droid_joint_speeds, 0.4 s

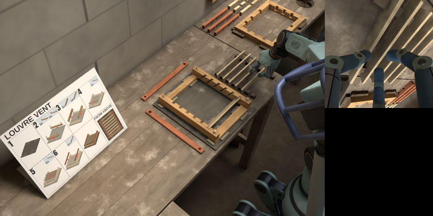R joints 42 -1 111 32 45 -56, 408 -255 75, 38 -3 -93, 92 -6 38, 28, tips 0 -22 147, 19 11 147, -19 11 147. Torso joints 54. Base. Camera 16 910 1260, 39 -49 -78, -78 -63 0

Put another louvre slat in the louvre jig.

[0.01, 0.07, 0.02, 0.06, -0.06, -0.08, 0.80, 0.000, 0.000, 0.000, 0.000, 0.000, 0.000, 0.000, 0.000, 0.000, 0.000, 0.000, 0.000, 0.000]
